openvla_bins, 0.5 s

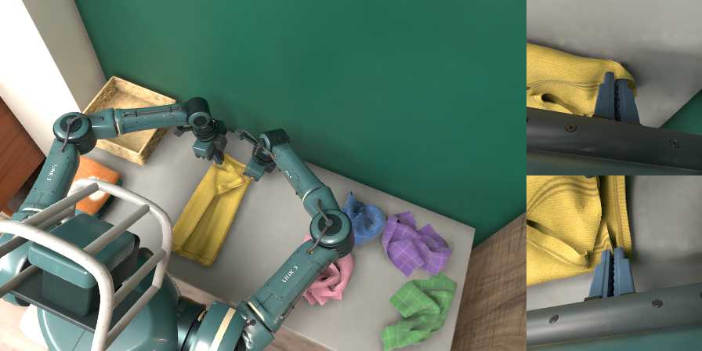R -40 -12 1269, -32 35 88, 38 -80 46, 3. L -131 -48 1284, 18 55 81, 39 -80 46, 3. Base. Camera 1911, 5 -48 -88

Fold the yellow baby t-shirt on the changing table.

125 123 95 128 128 128 0 124 123 94 128 128 128 11 128 128 128
